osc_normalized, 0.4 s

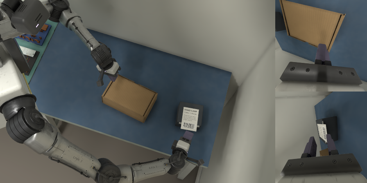R 652 -442 116, 75 54 -37, -22 -32 -92, 32. L 456 -35 163, 20 -31 -93, -58 73 -37, 0. Base. Camera 185 -723 1780, 20 33 -92, 90 -43 4

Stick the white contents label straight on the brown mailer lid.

[0.040, 0.059, 0.080, 0.000, 0.000, 0.000, 0.32, 0.000, 0.000, 0.000, 0.000, 0.000, 0.000, 1.00, 0.000, 0.000, 0.000]
